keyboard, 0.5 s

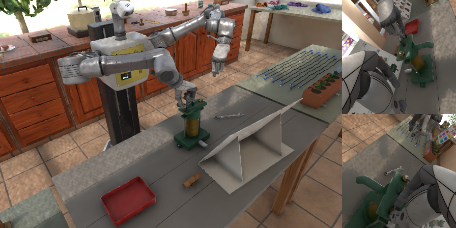R 45 544 849, 0 100 -1, 78 1 63, 1, tips 17 38 134, 17 62 135, 7 49 68, -11 46 61. L 210 500 1063, 0 100 -1, 34 1 94, 14, tips 16 -30 122, 18 -72 124, 7 -47 80, -11 -44 71. Base. Camera 765, -2 57 82, 100 3 0

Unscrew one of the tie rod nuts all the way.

R> r1 w1 q44 x1 L> d1
